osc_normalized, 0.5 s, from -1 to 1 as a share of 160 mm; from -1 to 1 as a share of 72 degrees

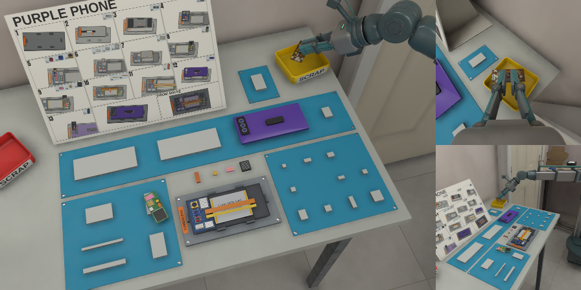R 642 -693 74, 60 -50 -63, -65 -76 0, 8. Base. Camera 1011 -22 813, -10 -52 -85, -97 24 -4

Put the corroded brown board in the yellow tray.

[-0.007, -0.005, -0.034, -0.004, 0.000, -0.006, 1.00, 0.000, 0.000, 0.000]
